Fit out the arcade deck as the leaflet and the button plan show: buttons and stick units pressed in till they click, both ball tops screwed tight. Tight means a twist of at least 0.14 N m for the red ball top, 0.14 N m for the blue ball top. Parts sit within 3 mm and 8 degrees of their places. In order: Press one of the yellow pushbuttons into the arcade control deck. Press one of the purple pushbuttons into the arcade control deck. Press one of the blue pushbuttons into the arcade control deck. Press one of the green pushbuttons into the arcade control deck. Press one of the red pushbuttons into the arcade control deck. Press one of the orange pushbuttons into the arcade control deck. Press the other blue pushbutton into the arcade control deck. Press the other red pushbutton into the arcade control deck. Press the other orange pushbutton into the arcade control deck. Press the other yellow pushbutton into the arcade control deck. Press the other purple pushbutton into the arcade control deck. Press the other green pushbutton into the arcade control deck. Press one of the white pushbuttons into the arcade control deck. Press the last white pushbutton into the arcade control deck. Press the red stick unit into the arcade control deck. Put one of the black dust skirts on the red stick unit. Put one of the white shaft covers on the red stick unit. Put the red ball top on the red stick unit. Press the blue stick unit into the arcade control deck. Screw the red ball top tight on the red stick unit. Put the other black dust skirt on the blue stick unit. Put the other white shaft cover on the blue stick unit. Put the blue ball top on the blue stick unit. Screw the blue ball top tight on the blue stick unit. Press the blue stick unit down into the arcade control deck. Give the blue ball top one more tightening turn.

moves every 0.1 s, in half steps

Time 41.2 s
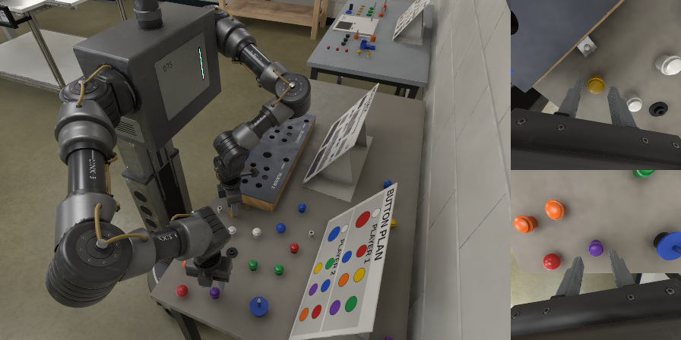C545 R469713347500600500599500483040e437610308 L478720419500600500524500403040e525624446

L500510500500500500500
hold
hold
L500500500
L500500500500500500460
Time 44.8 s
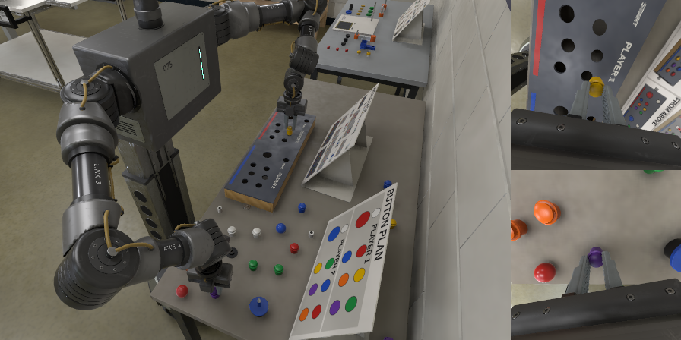C545 R469721348500600501599500483020e437615309 L532700510500600499597500474020e546601562

L509530551502476499500e464526558
L506526528502482499500e481518526
L502518510
L501508502500496500500
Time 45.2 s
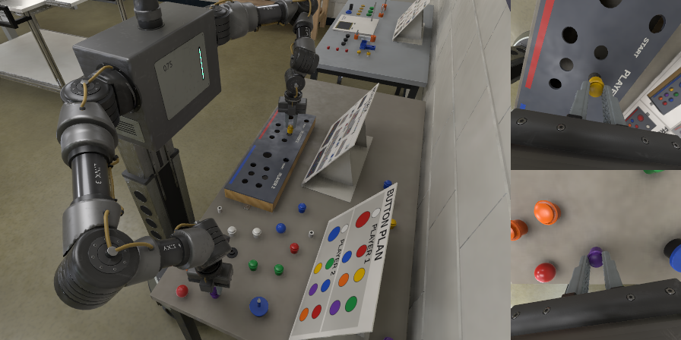C545 R469722348500600501599500483020e437615309 L533705518500600500599500486020e541605570

hold
hold
hold
hold
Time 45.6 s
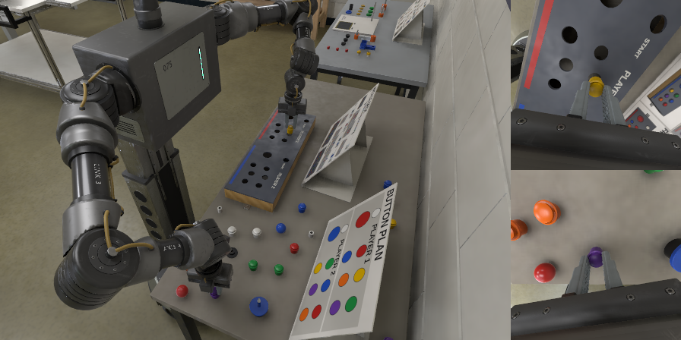C545 R469722348500600501599500483020e437616309 L533705518500600500599500487020e541605570

R503484501 L498500501
R509466505 L496502502
R529446520
R549438535 L497502503
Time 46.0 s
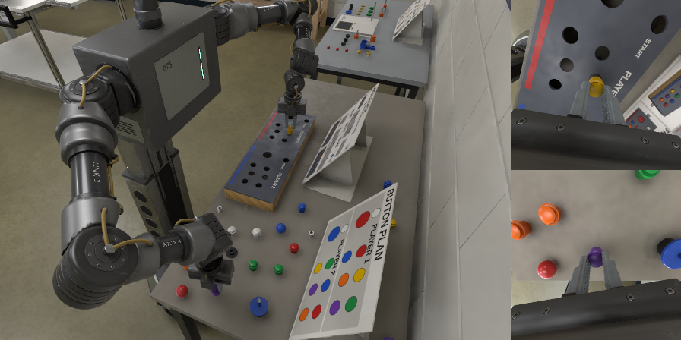C545 R471716349500600501599500483020e439612309 L533705518500600500599500487020e541606570

R568436549e581458530
R575440556
R579444559
R581448560
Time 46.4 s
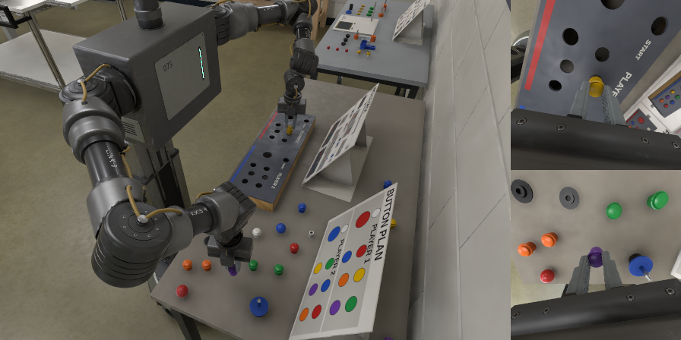C545 R484705359500600501599500483020e454605315 L533706518500600500599500487020e540606570

R578452557
R571458552
R562464547
R552470538
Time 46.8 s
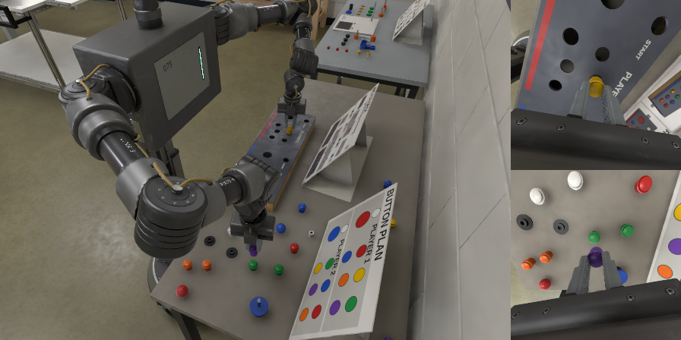C545 R498696369500600501599500483020e467600324 L533706518500600500599500487020e540606570

R539478529e535478528
R526486519
R513492510
hold
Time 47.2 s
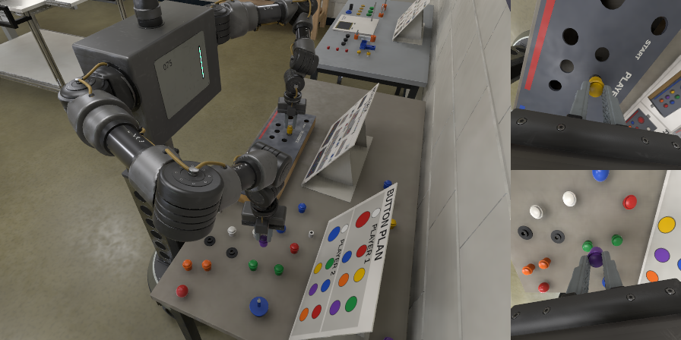C545 R504693373500600501599500483020e473597328 L533706518500600500599500487020e540605570

hold
hold
L500508500
L500518500
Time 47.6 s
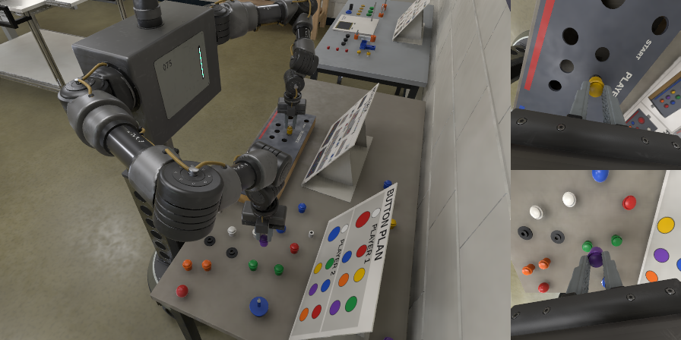C545 R504693373500600501599500483020e473597328 L533706518500600500599500487020e540605570

L500526500
L500528500
L500528500
R500500500 L500526500
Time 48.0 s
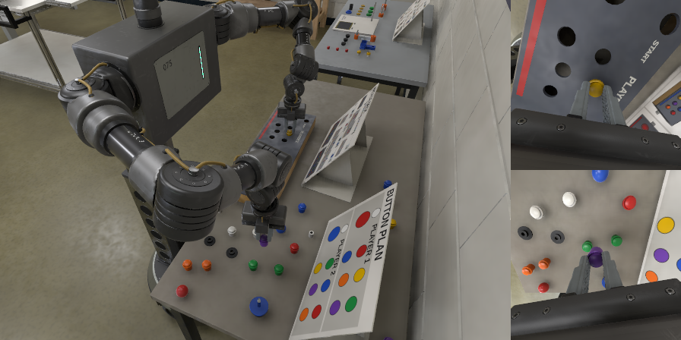C545 R504693373500600501599500483020e473597328 L533712518500600500599500487020e541608569

L498518501
L500512500
hold
hold
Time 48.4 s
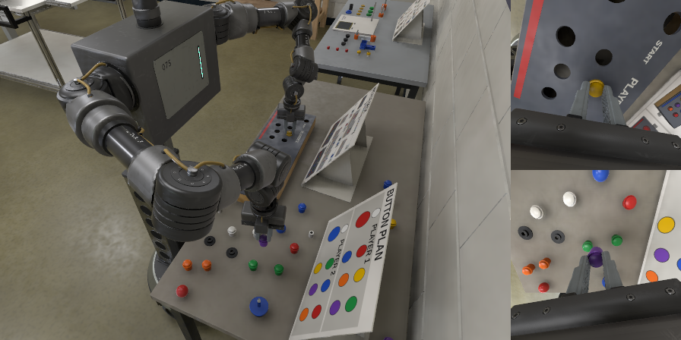C545 R504693373500600501599500483020e473597328 L533713518500600500599500487020e541610569

hold
L500502500
L500496500
hold
hold
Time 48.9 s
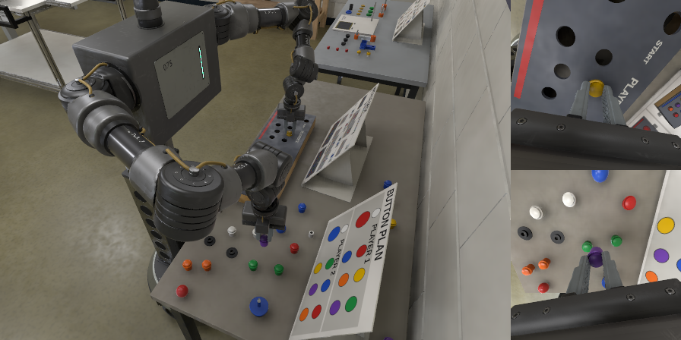C545 R504693373500600501599500483020e473597328 L533713518500600500599500487020e541610569

hold
L500496500500500500514
L500496500500500500512
hold
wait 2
